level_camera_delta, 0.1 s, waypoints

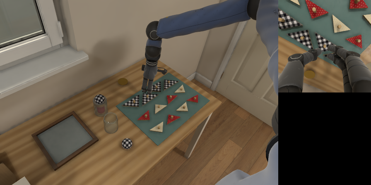R 104 839 835, 1 100 -1, -31 -1 -95, 18, tips 0 -21 176, 15 19 178, -15 19 178. Camera 1691, 4 72 69, 100 -6 0

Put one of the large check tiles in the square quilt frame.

R501519501500501501501t500500500i500501500m500501500
